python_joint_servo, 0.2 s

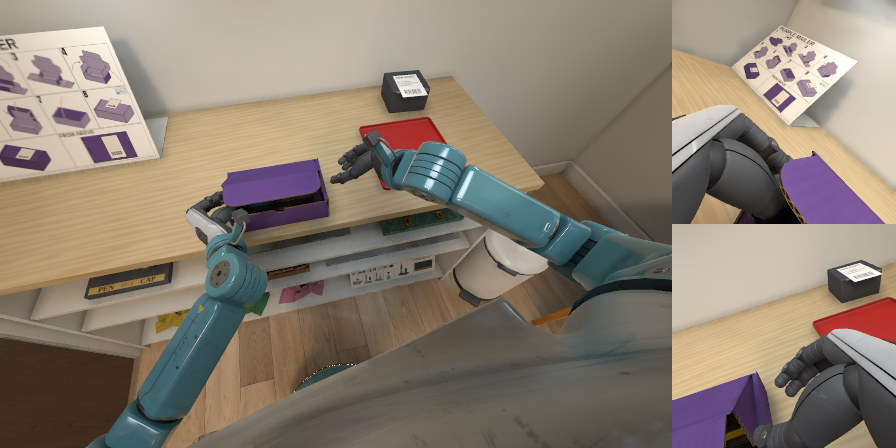R joints 23 45 -29 133 15 -71 114, 506 -185 129, 43 65 -63, 74 -65 -17, 43, tips 15 18 125, 21 76 125, 4 76 125. L joints 23 9 -48 105 -49 -67 143, 559 54 94, 82 -47 -33, -50 -87 0, 0, tips 16 -37 124, 21 -50 125, 4 -51 125. Torso joints 248. Base. Camera 156 -27 528, 49 -21 -84, -39 -92 0
right.servo_j([0.395, 0.790, -0.502, 2.321, 0.260, -1.233, 1.990])
right.gripper.move(0.043)
right.move_thumb(0.015, 0.018, 0.125)
right.move_index(0.021, 0.076, 0.125)
right.move_middle(0.004, 0.076, 0.125)
left.servo_j([0.396, 0.164, -0.846, 1.830, -0.864, -1.175, 2.500])
left.gripper.move(0.000)
left.move_thumb(0.016, -0.037, 0.124)
left.move_index(0.021, -0.050, 0.125)
left.move_middle(0.004, -0.051, 0.125)
torso.move(0.248)
base.move(0.000, 0.000, 0.000)

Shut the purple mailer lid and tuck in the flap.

right.servo_j([0.680, 0.842, -0.549, 2.066, 0.835, -1.211, 1.633])
right.gripper.move(0.048)
right.move_thumb(0.015, 0.015, 0.125)
right.move_index(0.021, 0.079, 0.125)
right.move_middle(0.004, 0.080, 0.125)
left.servo_j([0.397, 0.165, -0.846, 1.825, -0.854, -1.173, 2.494])
left.move_thumb(0.017, -0.055, 0.117)
left.move_index(0.020, -0.038, 0.121)
left.move_middle(0.004, -0.050, 0.124)
